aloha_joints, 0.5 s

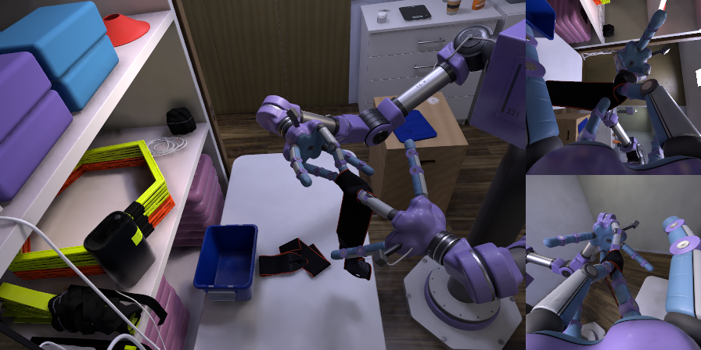R joints 53 15 72 141 -123 138, 687 -133 552, 0 99 -14, 49 -12 -86, 0, tips 0 -11 182, 116 0 177, 0 7 182, -116 0 177. L joints 48 -7 79 115 -114 -158, 674 -61 527, 0 -99 -14, 61 -11 78, 24, tips 0 22 179, 146 0 157, 0 -22 179, -146 0 158. Camera 1078 303 1140, -30 -66 -69, -83 54 -15
[0.829, -0.114, 1.386, 2.005, -1.998, -2.750, 0.12, 0.000, 0.022, 0.179, 0.146, 0.000, 0.157, 0.000, -0.022, 0.179, -0.146, 0.000, 0.158, 0.918, 0.268, 1.263, 2.454, -2.145, 2.407, 0.00, 0.000, -0.011, 0.182, 0.116, 0.000, 0.177, 0.000, 0.007, 0.182, -0.116, 0.000, 0.177]

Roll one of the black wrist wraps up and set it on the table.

[0.830, -0.114, 1.386, 2.005, -1.998, -2.750, 0.12, 0.000, 0.021, 0.179, 0.146, 0.000, 0.157, 0.000, -0.021, 0.179, -0.147, 0.000, 0.158, 0.918, 0.268, 1.264, 2.454, -2.145, 2.408, 0.00, 0.000, 0.004, 0.174, 0.115, 0.000, 0.177, 0.000, -0.011, 0.173, -0.115, 0.000, 0.177]
